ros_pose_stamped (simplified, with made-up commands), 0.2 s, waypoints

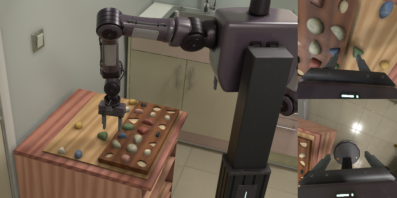R 373 -43 983, 0 0 -100, 0 -100 0, 110. L 200 511 876, 0 0 -100, 27 96 0, 58. Base. Camera -1308 551 1915, 85 -11 -51, -10 -99 5
right_pose: {position: {x: 0.3732, y: -0.0431, z: 0.9833}, orientation: {x: 1.000, y: 0.000, z: -0.001, w: 0.001}}
right_gripper: {position: 0.1100}
left_pose: {position: {x: 0.2000, y: 0.5114, z: 0.8756}, orientation: {x: 0.134, y: 0.991, z: -0.001, w: 0.000}}
left_gripper: {position: 0.0577}
base: {forward: 0.0000, left: 0.0000, turn_left: 0.000}

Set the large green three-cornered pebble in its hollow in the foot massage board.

right_pose: {position: {x: 0.3730, y: -0.0434, z: 0.9833}, orientation: {x: 1.000, y: 0.000, z: -0.001, w: 0.001}}
left_pose: {position: {x: 0.2142, y: 0.5552, z: 0.8607}, orientation: {x: 0.121, y: 0.993, z: -0.002, w: 0.000}}
base: {forward: -0.0005, left: -0.0002, turn_left: 0.000}
